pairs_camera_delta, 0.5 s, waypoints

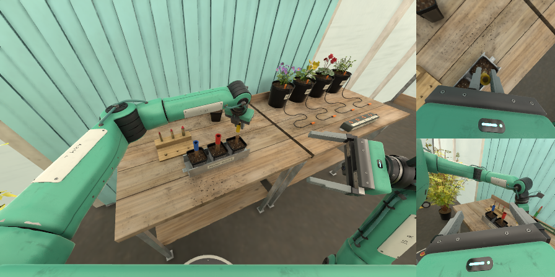R 258 43 347, -94 -19 30, 30 -88 38, 110. L 149 -63 677, 22 43 88, 83 39 -40, 21. Camera 623, 0 -72 -69

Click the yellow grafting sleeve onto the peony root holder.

R: position x=+0 y=+0 z=+0 | L: position x=+4 y=+14 z=+19 rotation rx=+0.2 ry=+0.0 rz=+0.0 grip=-21
